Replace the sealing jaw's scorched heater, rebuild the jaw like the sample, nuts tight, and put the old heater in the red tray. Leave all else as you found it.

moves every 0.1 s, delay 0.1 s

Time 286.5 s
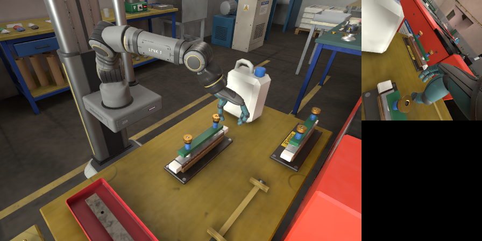C536 R539595376500600500597500475039t511519604i520570605m505570605e443547415

R488500504500496500500t498491500
R490500508t501489500
R495499511500497500500t503490500e490497500
R499500513500497500500t505491501e494498500
R504499513500496500500t507495501e499501500
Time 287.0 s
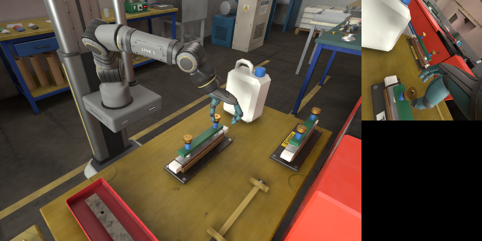C536 R535595378500600499598500480050t506507603i520570605m505570605e439545415

R507499511500496500500t508498501
R511500507t508502501
R513500503501497500500t507505501
R513500498500497499500t504508500
R512500494500496499500t500511500
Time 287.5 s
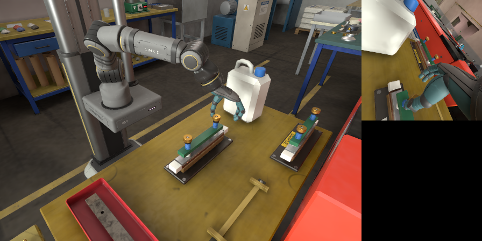C536 R538595382499600500599501485059t517499604i520570605m505570605e440546415

R508500489500496500500t497512500
R503500486500496500500t494510500
R496500486
R490501488500497500500t489502500
R487501493500496500500t489497501
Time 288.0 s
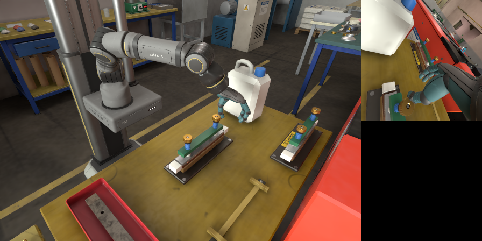C536 R540595378500600500600500490040t519517604i520570605m505570605e444550413

R486501498500496500500t490491501
R487501503500496500500t493486501
R490501508500496500500t498485501
R494500511t502487500
R498500513500497500500t505491500
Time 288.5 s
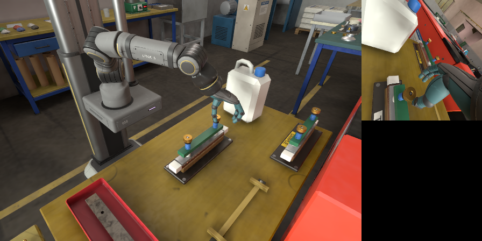C536 R535595378500600500600500496048t505509604i520570605m505570605e440550412

R503500512500497500500t507495500
R507500510500496500500t507498500
R510500507500496500500t507502501
R512500504t506505501
R510500501500498500500t504508501
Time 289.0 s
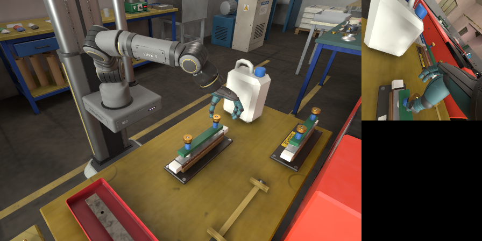C536 R537595383499600500600501501059t514498604i520570605m505570605e439549412

Rt500510500
Rt497511500
Rt495510500
Rt494508500
Rt493506500
